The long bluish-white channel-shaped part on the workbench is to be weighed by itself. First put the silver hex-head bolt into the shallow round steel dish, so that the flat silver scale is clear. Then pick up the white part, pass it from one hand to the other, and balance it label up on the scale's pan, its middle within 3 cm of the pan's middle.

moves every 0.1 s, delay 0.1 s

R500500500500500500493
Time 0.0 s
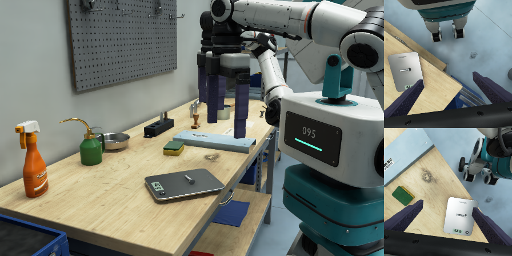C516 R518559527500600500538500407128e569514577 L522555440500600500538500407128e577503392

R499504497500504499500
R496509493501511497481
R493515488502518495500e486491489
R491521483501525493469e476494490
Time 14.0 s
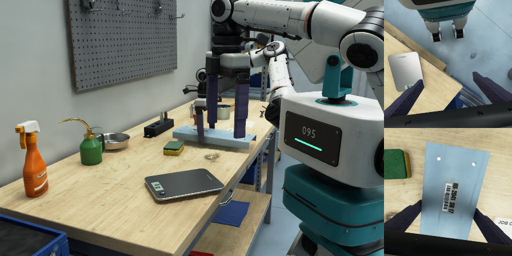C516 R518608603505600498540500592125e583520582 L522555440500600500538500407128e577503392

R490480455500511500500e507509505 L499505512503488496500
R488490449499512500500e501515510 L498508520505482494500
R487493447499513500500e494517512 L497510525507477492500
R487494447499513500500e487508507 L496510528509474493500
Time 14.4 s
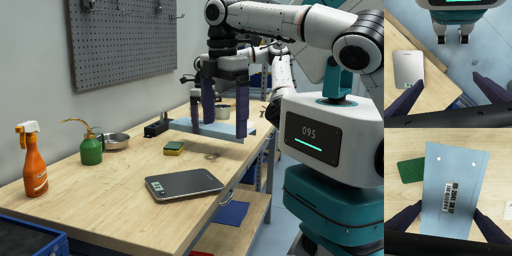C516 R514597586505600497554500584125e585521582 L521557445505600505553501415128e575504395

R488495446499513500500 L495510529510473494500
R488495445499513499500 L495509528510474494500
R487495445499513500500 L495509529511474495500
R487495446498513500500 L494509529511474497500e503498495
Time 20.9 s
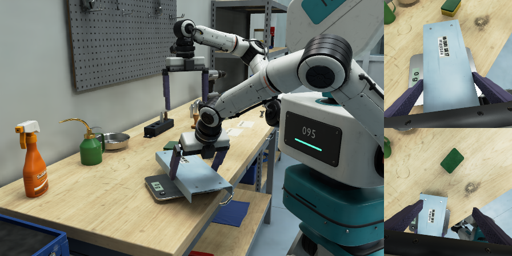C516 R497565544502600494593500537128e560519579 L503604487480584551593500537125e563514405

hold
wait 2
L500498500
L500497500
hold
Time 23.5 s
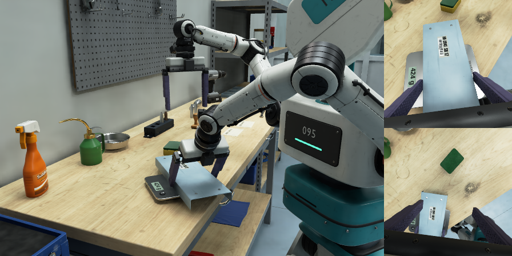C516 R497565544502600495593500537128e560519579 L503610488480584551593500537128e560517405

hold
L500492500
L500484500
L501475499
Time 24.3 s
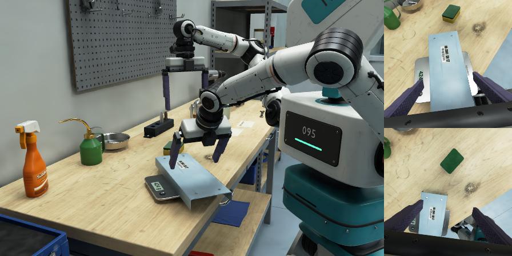C516 R497565544502600495593500537128e560519579 L504592485480584551593500537128e566511401

L509463478500500500500
L506473483
L504483490
L502492495
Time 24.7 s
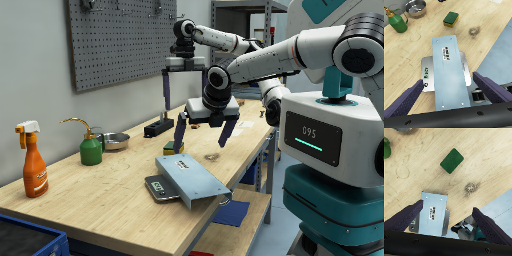C516 R497565544502600495593500537128e560519579 L507578477480583551593500537128e574505393

hold
L500500500
hold
hold
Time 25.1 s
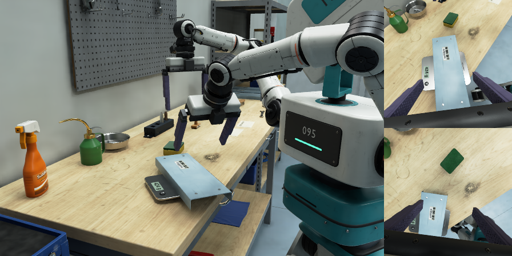C516 R497565544502600495593500537128e560519579 L507577476480584551593500537128e575505392

hold
hold
hold
hold
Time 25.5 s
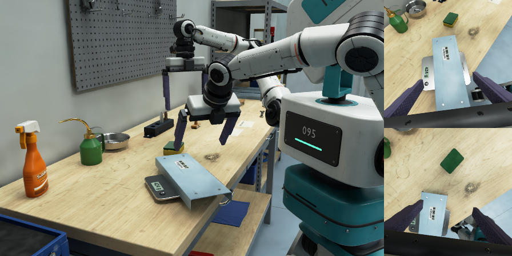C516 R497565544502600495593500537128e560519579 L507577476480584551593500537128e575505392

done
